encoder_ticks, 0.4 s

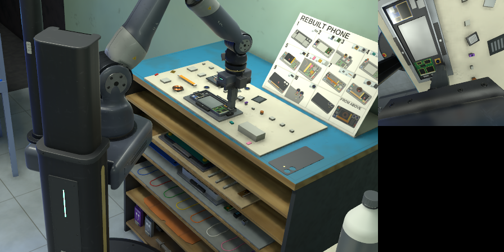R joints 45 40 95 0 46 80, 363 -304 38, 0 0 -100, 82 -58 0, 0. Torso joints 512. Base. Camera -1205 -588 879, 83 23 -51, 29 -95 6
2561,2498,3124,2046,2570,2963,0,512,0,0,2048

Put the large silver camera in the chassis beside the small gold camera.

2562,2489,3121,2046,2583,2961,28,512,0,0,2048
